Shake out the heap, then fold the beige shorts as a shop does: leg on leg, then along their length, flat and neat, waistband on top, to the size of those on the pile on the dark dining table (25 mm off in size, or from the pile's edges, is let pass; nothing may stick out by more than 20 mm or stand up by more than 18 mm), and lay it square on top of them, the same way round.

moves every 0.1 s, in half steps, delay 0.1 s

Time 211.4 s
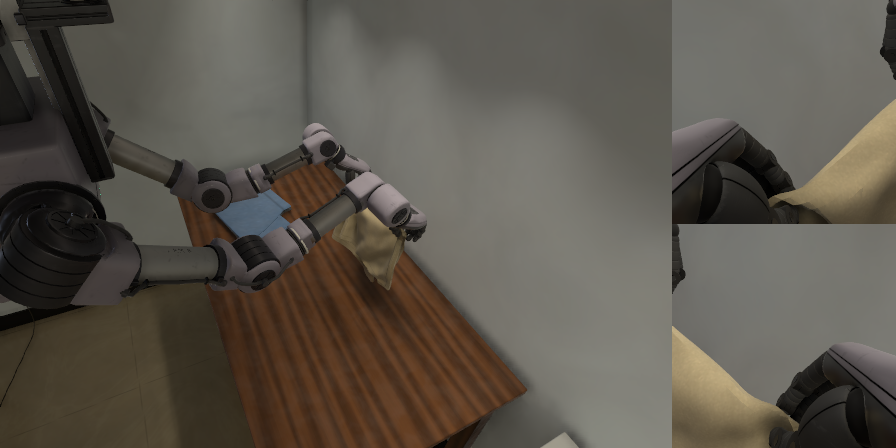C540 R547673452498599517572490569001t517547621i522562625m505563625r488557622l470557609e462643390 L523673495513599490404510474000t516454621i522440625m505439625r488443621l470444609e425645454

R502498499 B497572518
B497574518
B498573518
B498570518
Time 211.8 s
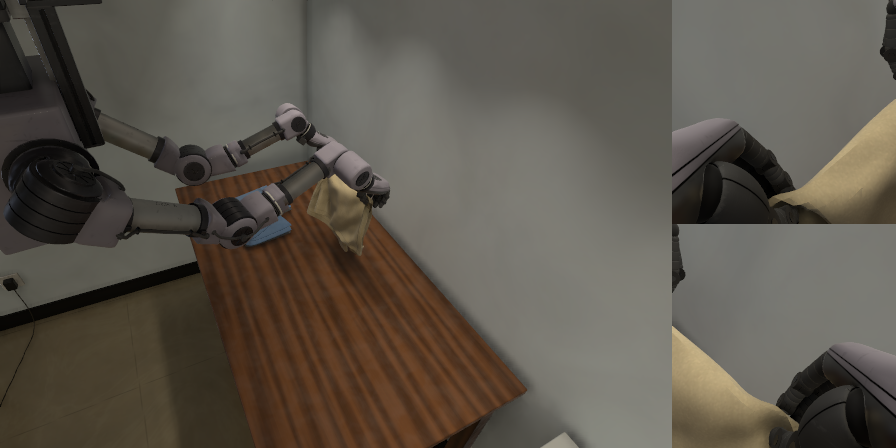C540 R524673492497599517568490573001t517547621i522562625m505563625r488557622l470557609e440643429 L497673534514599491406510468000t516454621i522440625m505439625r488443621l470444609e400645490

B497569517
B497567517
B498564516
B498560515
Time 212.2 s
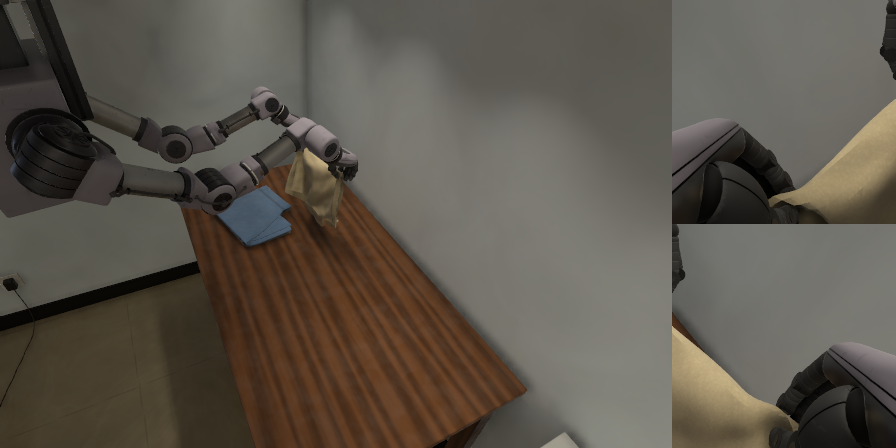C540 R506673521496599517564490576001t517547621i522562625m505563625r488557622l470557609e427643450 L476673562514599491407510464000t516454621i522440625m505439625r488443621l470444609e384645510

B498555513
B498551513
B499544511
B499538510
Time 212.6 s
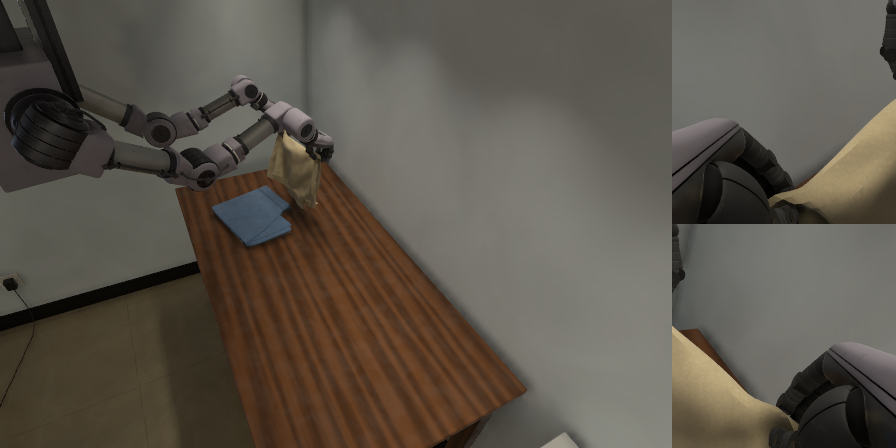C540 R487674547495599516561490578001t517547621i522562625m505563625r488557622l470557609e412643473 L456673587515599492409510460000t516454621i522440625m505439625r488443621l470444609e367645531

B499531508
B499525506
B499519504
B500512503
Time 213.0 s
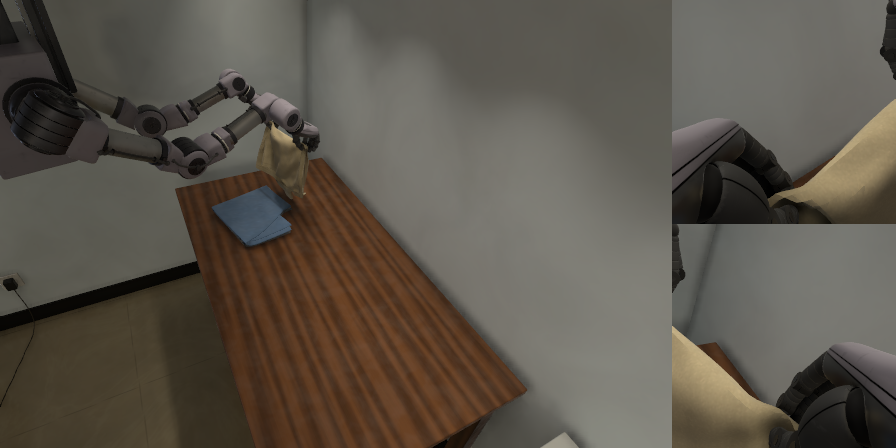C540 R475673563495599516559490580001t517547621i522562625m505563625r488557622l470557609e401643488 L443673601515599492410510458000t516454621i522440625m505439625r488443621l470444609e354645544

hold
hold
hold
hold
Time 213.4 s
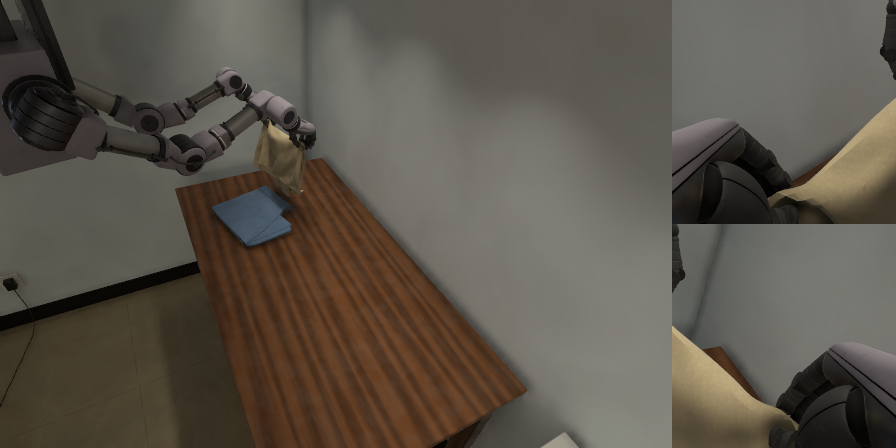C540 R474673565495599516559490580001t517547621i522562625m505563625r488557622l470557609e400643489 L442673603515599492410510457000t516454621i522440625m505439625r488443621l470444609e353645545

hold
hold
L500500500
hold
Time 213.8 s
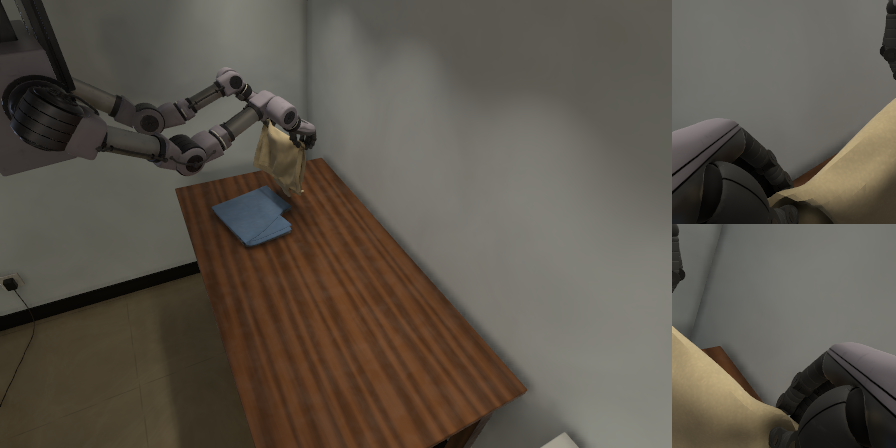C540 R474673565495599516559490580001t517547621i522562625m505563625r488557622l470557609e400643489 L441673603515599492410510457000t516454621i522440625m505439625r488443621l470444609e353645545

hold
hold
hold
hold
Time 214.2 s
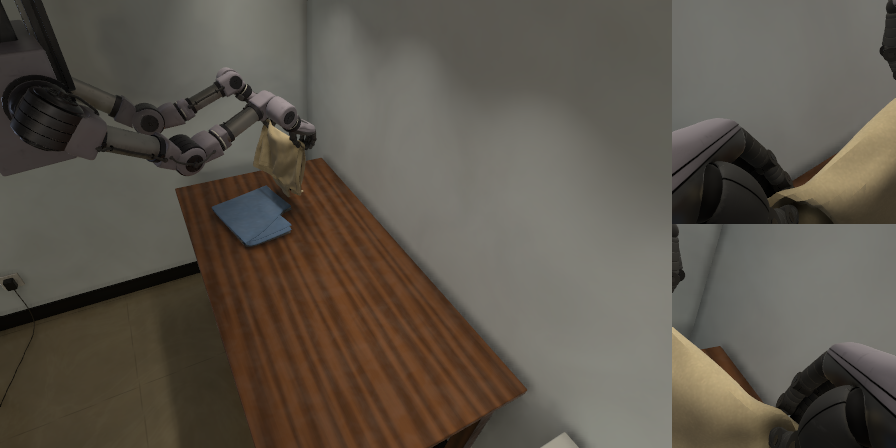C540 R474673565495599516559490580001t517547621i522562625m505563625r488557622l470557609e400643489 L441673603515599492410510457000t516454621i522440625m505439625r488443621l470444609e353645545

hold
hold
hold
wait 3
R507500503 L505498504
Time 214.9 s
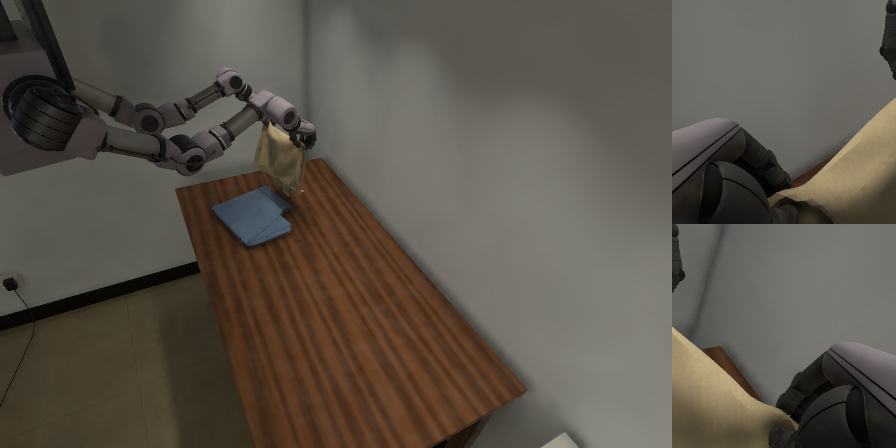C540 R474673565495599516559490580001t517547621i522562625m505563625r488557622l470557609e400643489 L441673603515599492410510457000t516454621i522440625m505439625r488443621l470444609e353645545

R510500505 L512500507
R517500508 L517500508
R521502510 L518502510
R522506512 L522506512500498500500
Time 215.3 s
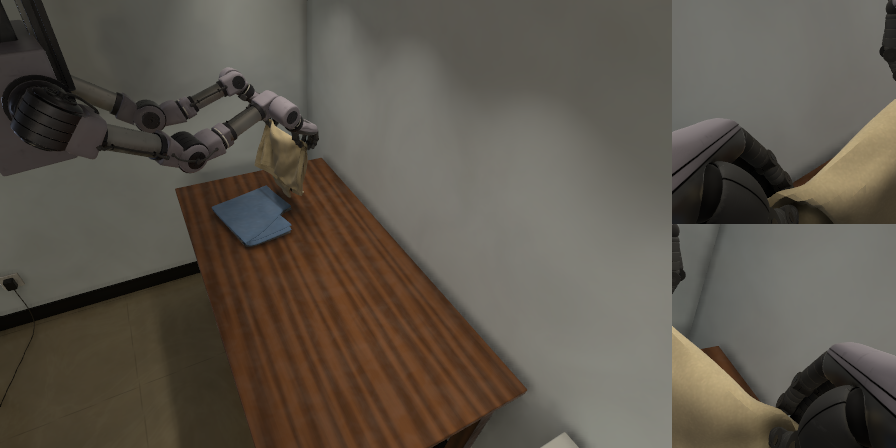C540 R476674566495599516559490580001t517547621i522562625m505563625r488557622l470557609e402641489 L444674604515599492410510457000t516454621i522440625m505439625r488443621l470444609e355643547

R523508514500498500500 L523510514
R523516514502498499500 L522516512501498497500
R519522511505500497500 L519524511501500494500
R510532505505500497500 L510532508503500493500
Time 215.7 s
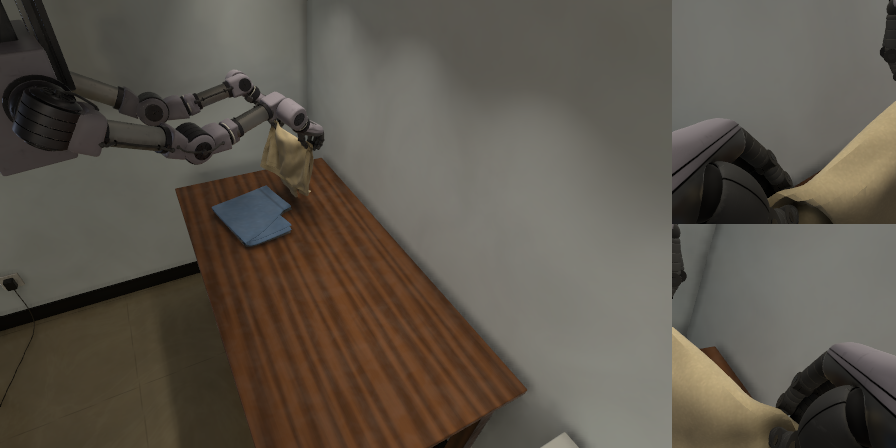C540 R481677569495598517558489581001t517547621i522562625m505563625r488557622l470557609e407634490 L449677607516598492411511456000t516454621i522440625m505439625r488443621l470444609e357637549

R501534502507498496500 L500534504503500493500
R489534490508498497500 L487534491501502494500
R478532481506498498500 L477532482500504493500
R473530477506496498500 L473530477500504493500
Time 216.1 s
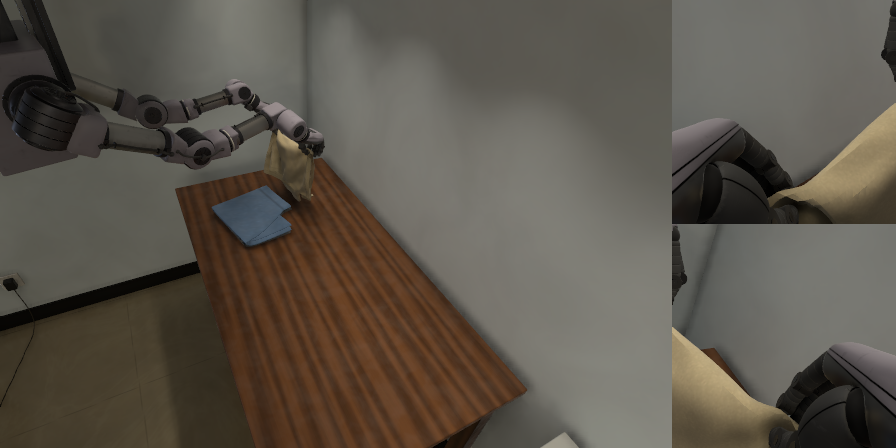C540 R480684568497598522557484581001t517547621i522562625m505563625r488557622l470557609e407637489 L448684607520598493411516458000t516454621i522440625m505439625r488443621l470444609e356640549

R474528478506496498500 L474528478501504494500
R476526477506496498500 L475524480501504494500
R473524477506494498500 L474526478500506493500
R473526477506494498500 L472526478500506493500
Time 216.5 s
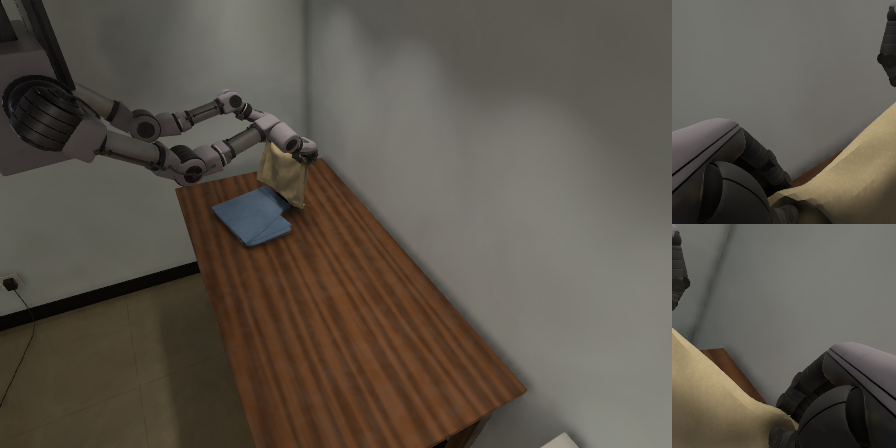C540 R475690564498597526554480582001t517547621i522562625m505563625r488557622l470557609e400648483 L443690602525597493410520460000t516454621i522440625m505439625r488443621l470444609e349650544

R475526476506496498500 L472526478501504494500
R476526477506496498500 L474526478501504494500
R475526476506496498500 L474526478500504493500
R475526476506496498500 L473526479500504493500
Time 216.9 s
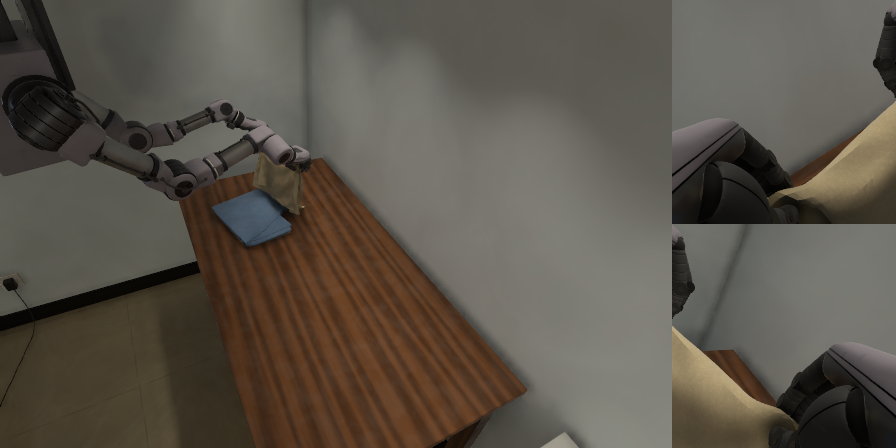C540 R468696558498595530550475583001t517547620i522563625m505563625r488557622l470557609e393658476 L436696597530595493410526464000t516454621i522440625m505439625r488443620l470444609e341659538

R473526477508496497500 L472524478501504494500
R476526477508496497500 L473524477501504494500
R475526476506496498500 L473526477500504493500
R473526477506496498500i498481493 L473528479502504492500
